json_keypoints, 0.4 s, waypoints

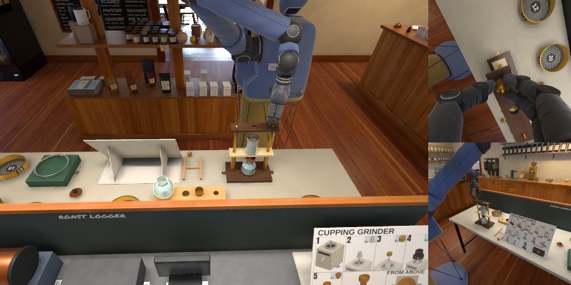R 632 -168 1158, 0 0 -100, 89 -46 0, 13, tips 0 -18 176, 15 15 177, -15 19 178. Base. Camera 1480 -507 1763, -76 6 -65, 7 100 1
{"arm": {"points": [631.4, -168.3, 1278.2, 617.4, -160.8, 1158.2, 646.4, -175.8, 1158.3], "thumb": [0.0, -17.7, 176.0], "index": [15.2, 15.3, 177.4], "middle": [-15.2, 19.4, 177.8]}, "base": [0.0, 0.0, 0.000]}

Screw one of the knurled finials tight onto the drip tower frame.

{"arm": {"points": [632.5, -166.7, 1269.8, 624.1, -162.1, 1149.7, 641.9, -171.2, 1149.8], "thumb": [0.0, 1.0, 167.8], "index": [15.2, 3.3, 172.1], "middle": [-15.2, 4.0, 172.3]}}
